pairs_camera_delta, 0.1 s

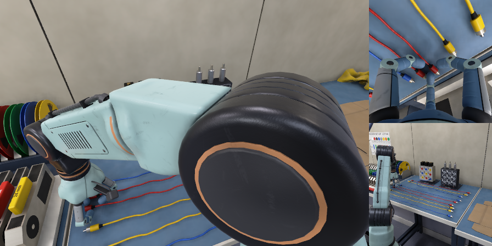R -239 221 481, -4 80 60, -81 33 -50, 26, tips 0 -21 132, 18 11 133, -18 11 132. Base. Head -18 38. Camera 488, 0 -79 -62

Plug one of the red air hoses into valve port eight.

position x=-13 y=+2 z=+7 grip=-1 index index_x=+0 index_y=+0 index_z=+0 middle middle_x=+0 middle_y=+0 middle_z=+0 | base forward=+0 left=+0 turn_left=+0.0
